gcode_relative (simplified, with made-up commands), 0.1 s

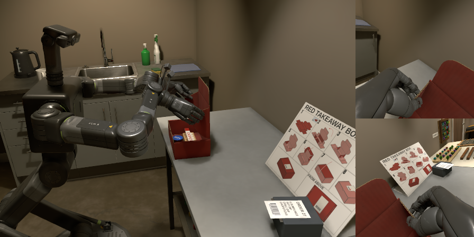R 608 -96 1052, 71 35 -61, 45 -89 1, 1, tips 18 38 124, 21 56 126, 5 52 126, -12 50 121, -27 50 109. L 608 125 1053, 71 -35 -61, -45 -89 0, 1, tips 17 -39 123, 21 -57 127, 4 -54 126, -12 -50 121, -27 -55 109. Base. Camera 382 -1201 1530, 11 91 -40, 99 -13 -3

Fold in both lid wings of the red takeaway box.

T1 G91 G1 X-10.2 Y-0.1 Z-6.7 A0.0 B0.0 C0.2 S0.0
T2 G91 G1 X-10.7 Y-0.8 Z-6.5 A0.0 B0.0 C0.0 S0.0
